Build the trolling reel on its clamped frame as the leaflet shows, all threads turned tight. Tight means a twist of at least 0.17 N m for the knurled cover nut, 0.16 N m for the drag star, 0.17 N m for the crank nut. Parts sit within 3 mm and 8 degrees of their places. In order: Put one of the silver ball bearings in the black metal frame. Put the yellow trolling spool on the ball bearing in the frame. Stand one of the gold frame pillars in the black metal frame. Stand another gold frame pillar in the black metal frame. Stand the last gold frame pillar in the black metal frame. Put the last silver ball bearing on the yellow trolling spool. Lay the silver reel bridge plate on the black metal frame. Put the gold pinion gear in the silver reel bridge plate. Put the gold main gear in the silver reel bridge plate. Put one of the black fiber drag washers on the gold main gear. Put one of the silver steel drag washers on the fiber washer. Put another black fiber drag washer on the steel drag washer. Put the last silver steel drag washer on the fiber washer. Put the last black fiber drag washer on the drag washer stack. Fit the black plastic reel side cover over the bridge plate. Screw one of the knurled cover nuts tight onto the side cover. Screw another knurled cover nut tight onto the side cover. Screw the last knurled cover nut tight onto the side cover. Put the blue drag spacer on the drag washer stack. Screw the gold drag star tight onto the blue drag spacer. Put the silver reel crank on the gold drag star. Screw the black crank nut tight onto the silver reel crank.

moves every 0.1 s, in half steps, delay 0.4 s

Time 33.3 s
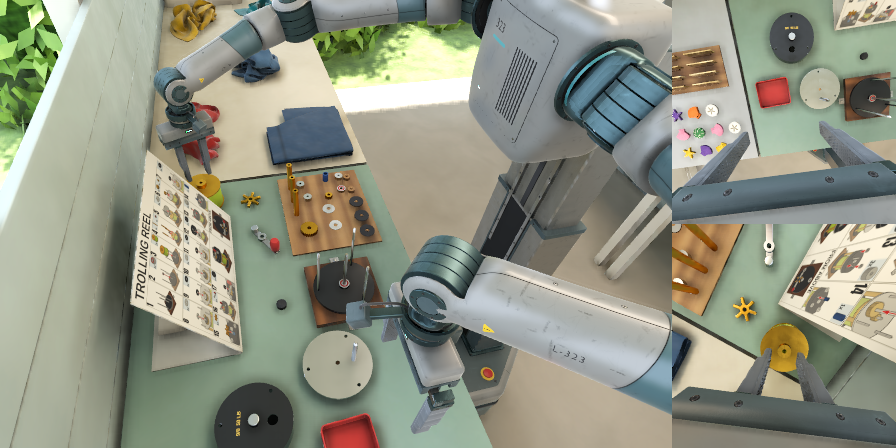C548 R407690468500600500419500442045e476596511 L525650310500600500478500597128e600565272

R503504500
R503512500
R503524500
R503534500
R504536501
R503534503
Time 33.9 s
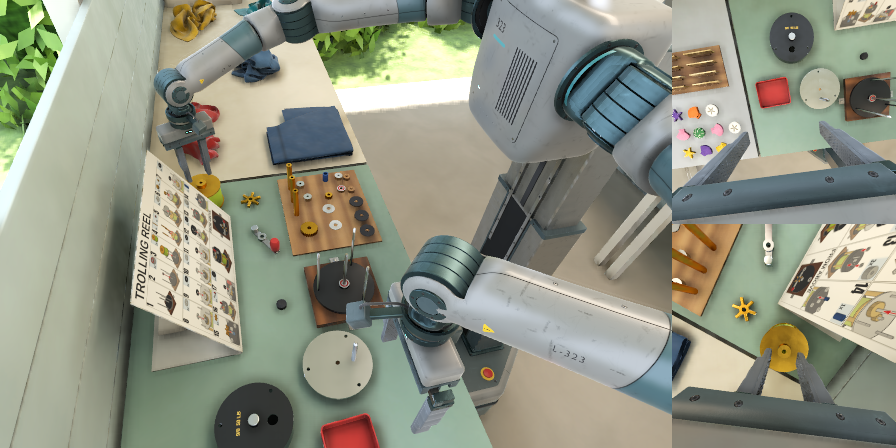C548 R407691467500600500419500442045e476597510 L525650310500600500478500597128e600565272

R503522503
R503514503500500500460
R503506503500500500460
R503502503500500500472
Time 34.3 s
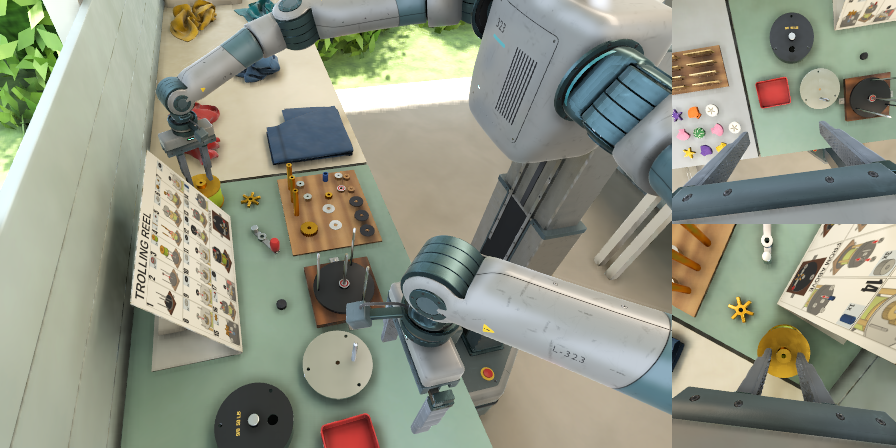C548 R407696467500600500419500442045e477600508 L525650310500600500478500597128e600565272

hold
hold
hold
R503488503
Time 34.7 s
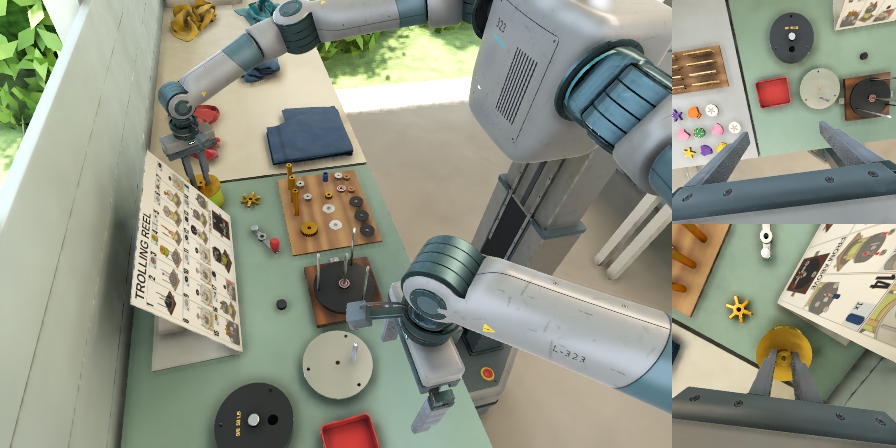C548 R407698467500600500419500442026e477602507 L526650310500600500478500597128e600565272

R503472503
R503442503
R501412501
R504380501
R504360501
R508344500
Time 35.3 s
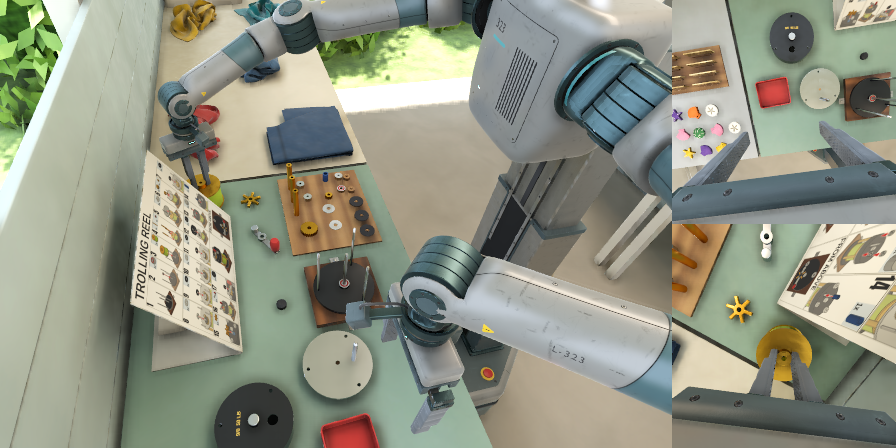C548 R407697467500600501419501442026e477600508 L525650310500600500478500597128e600565272

R516336499e495408530
R533336493e501408538 Le490498501
R551340489e507410541
R575352483e512418547
